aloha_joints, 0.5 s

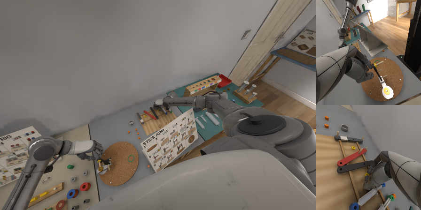R joints 38 42 -70 70 72 -22 -15, 649 -271 27, 0 0 -100, 71 70 0, 1, tips 18 39 122, 19 64 123, 7 48 70, -11 45 62. L joints 3 41 -16 127 77 -91 -38, 380 228 215, -21 -1 -98, -8 100 0, 11, tips 16 -37 134, 24 -64 135, 7 -64 135, -11 -65 131. Torso joints 939. Base. Head -24 52. Camera 124 -31 850, 56 -25 -79, -41 -91 0
[0.051, 0.708, -0.279, 2.216, 1.342, -1.585, -0.656, 0.11, 0.016, -0.037, 0.134, 0.024, -0.064, 0.135, 0.007, -0.064, 0.135, -0.011, -0.065, 0.131, 0.661, 0.740, -1.219, 1.223, 1.263, -0.389, -0.268, 0.01, 0.018, 0.039, 0.122, 0.019, 0.064, 0.123, 0.007, 0.048, 0.070, -0.011, 0.045, 0.062, 0.939, 0.000, 0.000, 0.000, -0.420, 0.908]

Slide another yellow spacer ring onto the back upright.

[0.050, 0.708, -0.279, 2.217, 1.341, -1.585, -0.656, 0.10, 0.017, -0.037, 0.134, 0.024, -0.064, 0.135, 0.007, -0.064, 0.135, -0.011, -0.065, 0.131, 0.681, 0.803, -1.226, 1.291, 1.568, -0.468, -0.689, 0.00, 0.018, 0.042, 0.121, 0.019, 0.061, 0.122, 0.007, 0.048, 0.072, -0.011, 0.045, 0.063, 0.939, 0.000, 0.000, 0.000, -0.421, 0.908]
